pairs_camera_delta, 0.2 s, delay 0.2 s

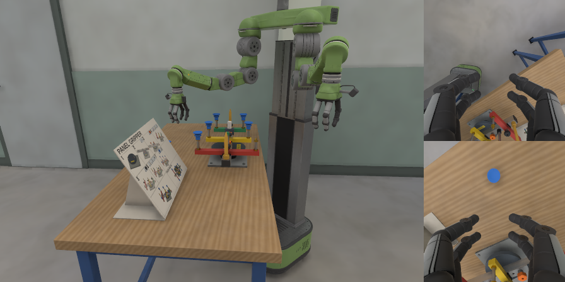R -185 -124 1516, 3 94 33, 55 -29 78, 52, tips 18 -34 146, 18 34 146, -18 34 147, -18 -34 146. L 412 -62 966, 2 94 34, -71 25 -66, 50, tips 18 33 147, 18 -33 147, -18 -33 146, -18 33 147. Base. Camera 572, -2 -94 -33

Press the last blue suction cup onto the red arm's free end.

R: position x=-75 y=+47 z=+72 rotation rx=-0.1 ry=+6.6 rz=+2.9 grip=+1 index index_x=+0 index_y=+1 index_z=+0 middle middle_x=+0 middle_y=+0 middle_z=+0 ring ring_x=+0 ring_y=+0 ring_z=+0 | L: position x=-1 y=+0 z=+0 rotation rx=+0.0 ry=+0.0 rz=-0.1 grip=+1 thumb thumb_x=+0 thumb_y=+0 thumb_z=+1 middle middle_x=+0 middle_y=+0 middle_z=+0 ring ring_x=+0 ring_y=-1 ring_z=+1 | base forward=+0 left=+0 turn_left=+0.0
